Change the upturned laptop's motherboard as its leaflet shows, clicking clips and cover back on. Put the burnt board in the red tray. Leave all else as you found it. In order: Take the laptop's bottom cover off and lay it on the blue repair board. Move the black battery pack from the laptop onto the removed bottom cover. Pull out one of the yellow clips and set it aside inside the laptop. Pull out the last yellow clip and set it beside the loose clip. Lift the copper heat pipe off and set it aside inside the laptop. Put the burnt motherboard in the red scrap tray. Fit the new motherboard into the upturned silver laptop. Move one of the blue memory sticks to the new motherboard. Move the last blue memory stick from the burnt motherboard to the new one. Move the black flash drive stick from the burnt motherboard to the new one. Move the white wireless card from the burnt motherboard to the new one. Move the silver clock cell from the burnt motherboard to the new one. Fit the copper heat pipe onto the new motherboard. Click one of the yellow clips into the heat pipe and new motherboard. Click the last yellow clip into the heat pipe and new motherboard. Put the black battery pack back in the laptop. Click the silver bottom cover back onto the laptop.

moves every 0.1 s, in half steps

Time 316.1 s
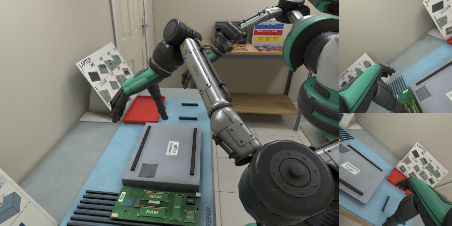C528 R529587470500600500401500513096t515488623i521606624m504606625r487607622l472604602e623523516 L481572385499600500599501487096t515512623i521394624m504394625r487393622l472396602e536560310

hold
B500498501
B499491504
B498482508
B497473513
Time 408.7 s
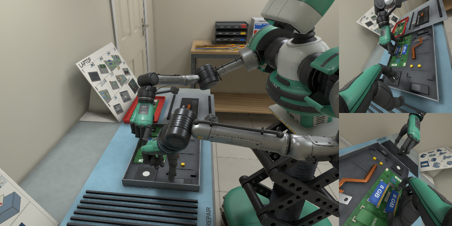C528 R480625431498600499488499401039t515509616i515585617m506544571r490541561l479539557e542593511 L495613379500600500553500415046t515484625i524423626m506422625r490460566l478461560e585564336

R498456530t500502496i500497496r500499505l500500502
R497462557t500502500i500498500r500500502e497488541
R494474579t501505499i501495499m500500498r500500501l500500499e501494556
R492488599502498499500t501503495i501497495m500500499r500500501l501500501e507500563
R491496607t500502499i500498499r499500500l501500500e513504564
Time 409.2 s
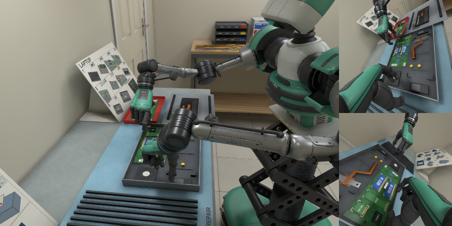C528 R479617447498600499488499401032t515514613i516579613m506544573r490540565l479539558e542591522 L495613379500600500553500415046t515484625i524423626m506422625r490460566l478461560e585564336

R491498610t500498498i500502498m500500501r500500501l500500501
R493498609t501503496i501497496
R493500609502498499500t501503495i501497495
R491500610i501497496
R490500608t500503499i500496500
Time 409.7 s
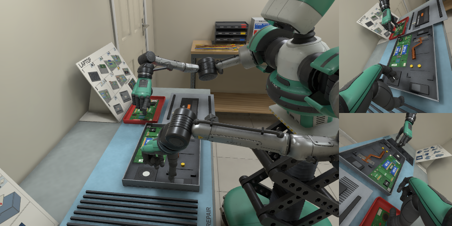C528 R476617472498600499489499401028t516517607i516576608m506544574r490540566l478539559e546591537 L495613379500600500553500415046t515484625i524423626m506422625r490460566l478461560e585564336

R490500608t500502500i500498500
R491498610502498499500t500504499i500496499m500500498r500500498l501500499
R491498610t501504500i501496500m500500501r499500500l501500500
R491502607i501495500m500500501r500500501
R492508604t501503500i501496500m500500501r500500501
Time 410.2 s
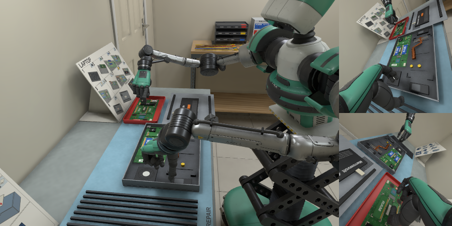C528 R474617500499600500490499400021t516521606i517571607m506544574r490540566l479539559e551589547 L495613379500600500553500415046t515484625i524423626m506422625r490460566l478461560e585564336

R492520592i500496500
R493532575502498499500t500503500i500497500
R496536547t500503500
R498532522t500503500e504498505
R499520506t500500499i500498500
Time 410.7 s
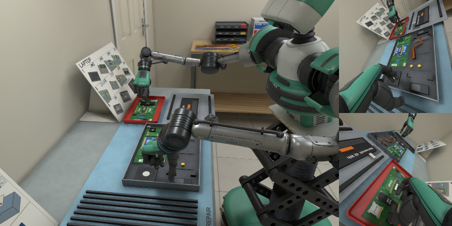C528 R472624518500600500491500400014t517525606i517567607m506544574r490540566l479539559e552588550 L495613379500600500553500415046t515484625i524423626m506422625r490460566l478461560e585564336

Rt500503499i501495499m500500498r500500498l500500499
Rt500499500i500499500m499500500r500500499l500500501
Rt500503500i500498499m500500499l500500499
R500500500t500501501i499503501m500500501r500500501l500500501
R502510499
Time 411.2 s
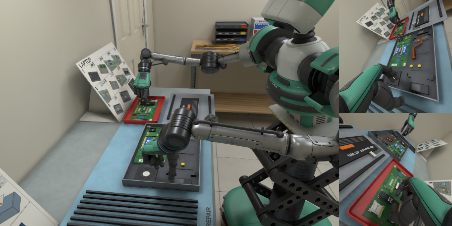C528 R472626519500600500491500400011t517528606i518565607m506543573r490540566l479539559e552588550 L495613379500600500553500415046t515484625i524423626m506422625r490460566l478461560e585564336

R503520497500502500500
R502526496
R500524497
R500520497
R500516500
